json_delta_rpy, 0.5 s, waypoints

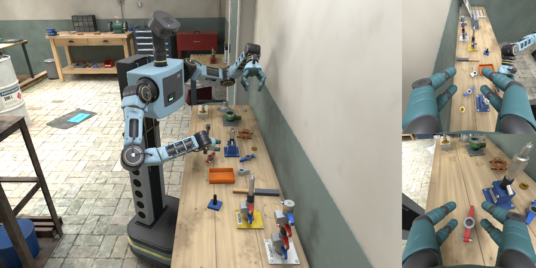R 317 -13 87, -15 80 -59, 98 19 0, 43, tips 19 -30 131, 19 29 131, -19 30 131, -19 -29 131. L 488 119 381, 27 -74 -62, -94 -34 0, 43, tips 19 29 131, 19 -30 131, -19 -30 131, -19 30 131. Base. Camera 780 -1151 800, -36 81 -46, 91 40 -1

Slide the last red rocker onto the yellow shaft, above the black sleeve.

{"right": {"position": {"x": -1.6, "y": 11.4, "z": -35.0}, "rotation": {"roll": -0.1, "pitch": 0.1, "yaw": -0.8}, "grip": 0.39, "thumb": {"thumb_x": 0.0, "thumb_y": -0.2, "thumb_z": 0.0}, "index": {"index_x": 0.0, "index_y": 0.3, "index_z": 0.0}, "middle": {"middle_x": 0.0, "middle_y": 0.3, "middle_z": 0.0}, "ring": {"ring_x": 0.0, "ring_y": -0.3, "ring_z": 0.0}}, "left": {"position": {"x": 0.0, "y": -0.4, "z": 0.0}, "grip": 0.39, "thumb": {"thumb_x": 0.0, "thumb_y": 0.1, "thumb_z": 0.0}, "index": {"index_x": 0.0, "index_y": 0.4, "index_z": 0.1}, "middle": {"middle_x": 0.0, "middle_y": -0.9, "middle_z": 0.0}, "ring": {"ring_x": 0.0, "ring_y": -0.2, "ring_z": 0.0}}}
